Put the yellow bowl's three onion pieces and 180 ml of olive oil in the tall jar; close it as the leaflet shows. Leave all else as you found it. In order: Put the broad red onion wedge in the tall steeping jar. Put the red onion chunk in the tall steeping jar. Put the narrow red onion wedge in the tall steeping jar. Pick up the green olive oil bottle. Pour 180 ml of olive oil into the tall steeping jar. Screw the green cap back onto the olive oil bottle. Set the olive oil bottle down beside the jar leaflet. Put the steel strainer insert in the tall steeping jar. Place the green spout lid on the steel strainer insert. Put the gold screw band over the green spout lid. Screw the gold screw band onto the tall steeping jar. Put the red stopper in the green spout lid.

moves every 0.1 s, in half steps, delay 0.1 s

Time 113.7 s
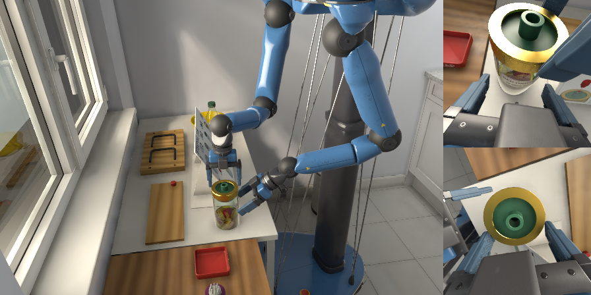C530 R490691509500600493400500500094e534648579 L501710503423564500500500600094e620644497

R500482487504498499500 L475520498
R499492477508498501500 L480516498
R500498472508500501500 L490510501
R501502473507494499474 L497504500500500500488
R500500484506456500500
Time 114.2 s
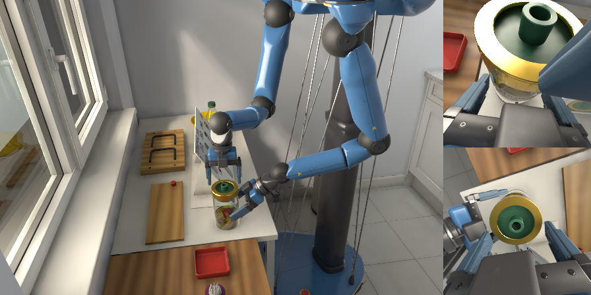C530 R490687505500600498400500500094e531645572 L495715503423564500500500600094e614647498

R500498494501416502500
R500500500500400500500 L501498502
R501500502500396500500
R501500502500396500500
R500500500500398500500 L500498500500500500490
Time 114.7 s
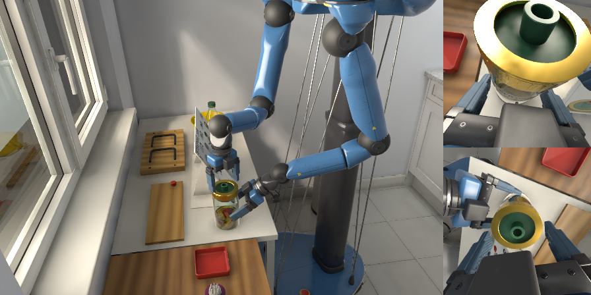C530 R490687503500600500426500433094e530644570 L495715502423564500500500600089e614647498

R500498500500396500500
R500498500498396501500
R500500500498396501500
R501500502500396500500
R501500502500396500500
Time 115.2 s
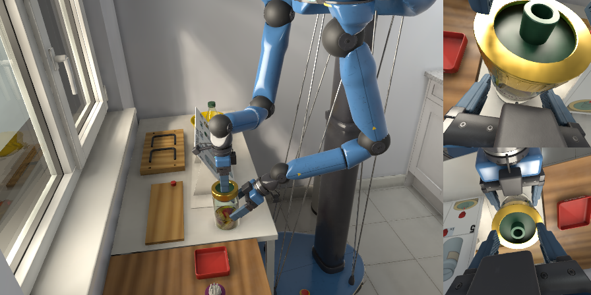C530 R490687502500600500517500401068e530644570 L495715502423564500500500600089e614647498

R500502500500404500500
R500512500500442500500
R500522500500480500500
R501518502
hold
